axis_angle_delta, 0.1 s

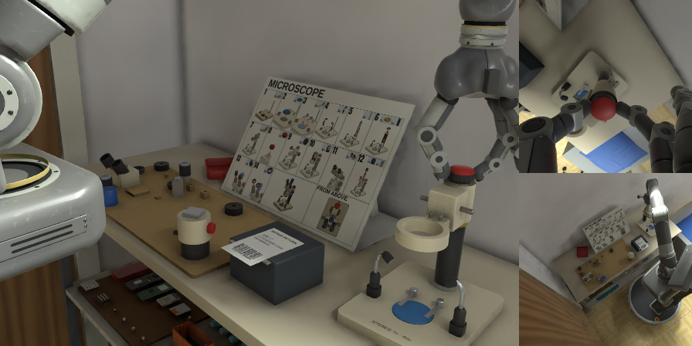R 592 -361 223, 1 0 -100, 63 -78 0, 32, tips 0 -32 175, 30 100 175, 0 23 178, -30 97 175. Base. Camera -162 -633 473, 70 63 -34, 67 -74 1

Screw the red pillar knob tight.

position: -0.2 0.1 0.1; rotation: 0.01 0.01 -1.00 27.0; gripper: 1.7; thumb: 0.0 3.0 -1.2; index: 0.0 0.0 0.0; middle: 0.0 -4.5 -2.4; ring: 0.0 -0.3 0.1
base: 0.0 0.0 0.0
